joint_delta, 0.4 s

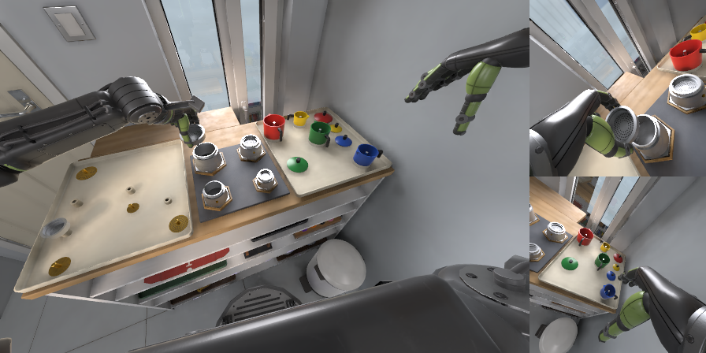R joints 44 94 0 116 97 -95 26, 344 -411 312, 0 0 -100, 100 0 0, 96, tips 15 -12 123, 21 106 124, 4 106 125, -13 107 122, -28 104 102. L joints 94 39 -88 100 55 -66 60, 590 111 161, 17 -5 -98, -97 15 -17, 69, tips 15 -3 125, 24 -87 125, 6 -87 125, -10 -41 62, -21 -40 56. Torso joints 406. Base. Camera 97 -18 500, 62 -13 -77, -20 -98 0

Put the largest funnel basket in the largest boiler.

R502500499501500499501500 L457472488488442519534485t500496500i500502500m500500500r500500500l500500500 B500500500
